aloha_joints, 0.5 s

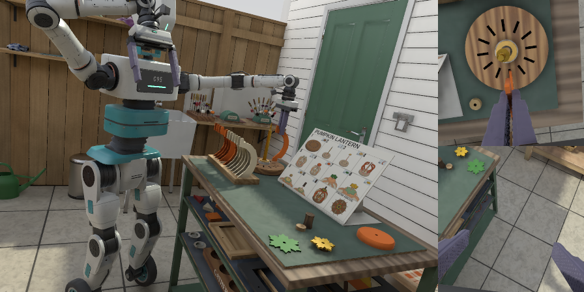R joints 153 51 -112 113 107 -90 66, 442 -252 401, 49 -9 -87, -17 -99 0, 128. L joints 108 59 -101 57 95 -99 -122, 517 528 207, 0 0 -100, -87 49 0, 5. Torso joints 402. Base. Camera 1191 -903 459, -57 78 -24, 77 61 16
[1.889, 1.022, -1.771, 0.992, 1.665, -1.720, -2.124, 0.04, 2.663, 0.893, -1.960, 1.975, 1.871, -1.578, 1.148, 1.00, 0.402, 0.000, 0.000, 0.000]

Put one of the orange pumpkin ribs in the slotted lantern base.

[1.878, 1.028, -1.769, 1.005, 1.664, -1.705, -2.122, 0.00, 2.662, 0.893, -1.960, 1.974, 1.872, -1.578, 1.148, 1.00, 0.402, 0.000, 0.000, 0.000]
